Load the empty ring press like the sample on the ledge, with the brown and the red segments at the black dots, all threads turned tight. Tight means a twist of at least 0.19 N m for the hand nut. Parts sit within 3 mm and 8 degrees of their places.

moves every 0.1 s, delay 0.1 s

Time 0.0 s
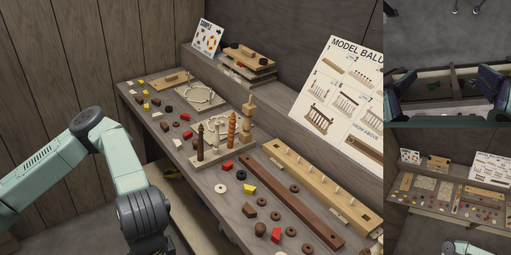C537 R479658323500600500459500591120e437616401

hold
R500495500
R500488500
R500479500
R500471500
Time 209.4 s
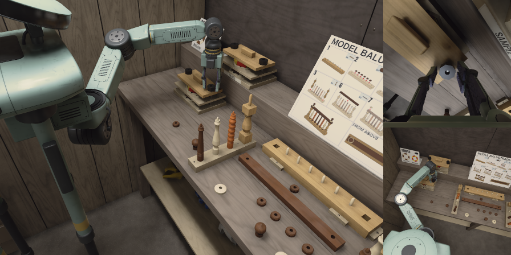C537 R521660536500600500599500485045e432610525

R500500500500442500500e501501500
R500499500500442500500
R500501500500445500500e500496498
R500500500500453500500
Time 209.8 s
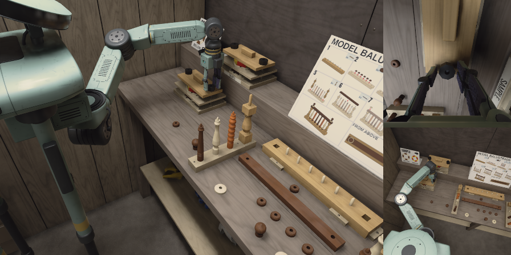C537 R521660536500600500583500556045e432610524

R500500500500466500460
R500500500500481500460
R500500500500493500460
R500500500500499500460
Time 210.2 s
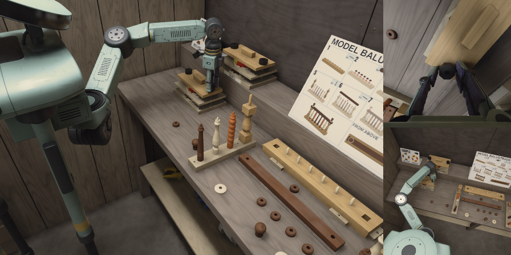C537 R521660536500600500543500590037e432608523

hold
hold
hold
hold
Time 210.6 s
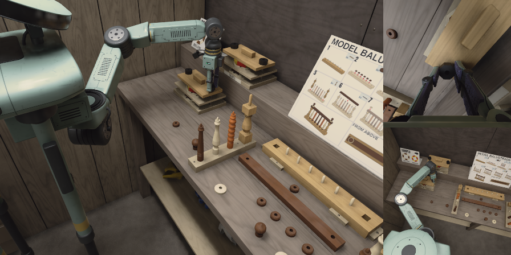C537 R521660536500600500543500590033e432607523

R500500500500503500500
R500500500500513500500
R500500500500526500500
R500500500500541500500
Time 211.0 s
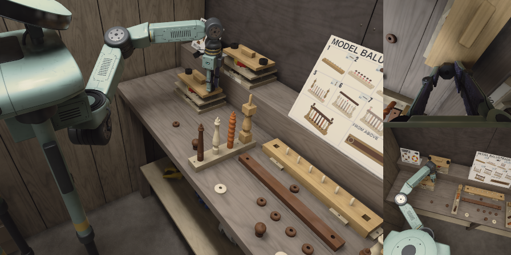C537 R521660536500600500554500584032e432608523

R500500500500552500500
R500500500500556500500
R500500500500557500500
R500500500500557500500
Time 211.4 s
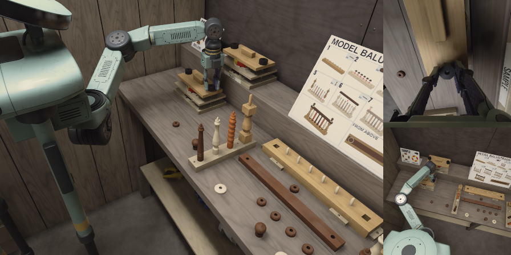C537 R521660536500600500594500535032e432612525

R500500500500557500500
R500500500500557500500
R500500500500558500500
R500500500500557500500
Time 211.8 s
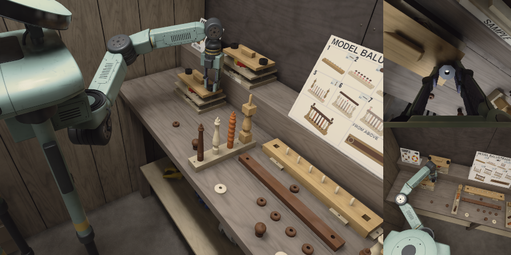C537 R521660536500600500588500453032e433617527

R500500500500558501500
R500500500500558501500
R500500500500557500500e501502501
R500500500500557501500e500497499
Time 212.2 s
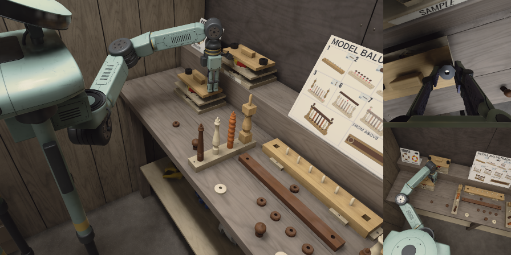C537 R521660536500600500515500401032e433621528

R500500500500558501500
R500500500500557500500
R500500500500557500500e500499500
R500500500500557501500e500494498
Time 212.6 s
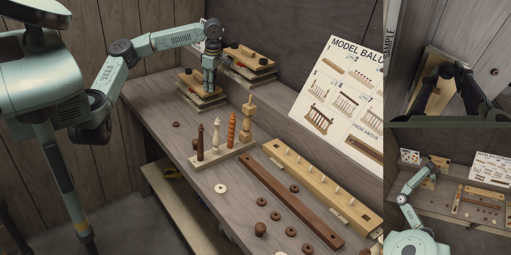C537 R521660536500600500436500423032e434621528

R500500500500557500500
R500500500500558500500
R500500500500558501500e500496499
R500500500500558501500
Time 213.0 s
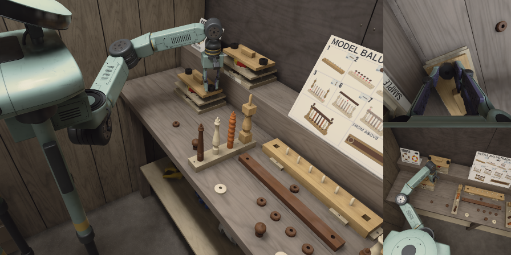C537 R521660536500600500400500496032e434622528

R500500500500557500500
R500500500500556501500
R500500500500556501500
R500500500500548500500
